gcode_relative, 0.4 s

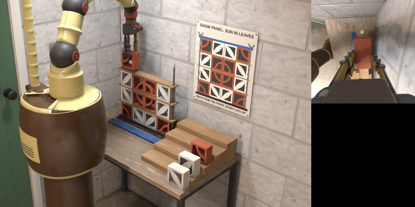R 656 295 450, 0 0 -100, 100 8 0, 48. Base. Camera -917 -1638 1255, 61 67 -41, 74 -67 1

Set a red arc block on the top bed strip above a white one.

G91 G1 X-1.3 Y10.2 Z-10.6 A0.0 B0.0 C0.0 S38.2
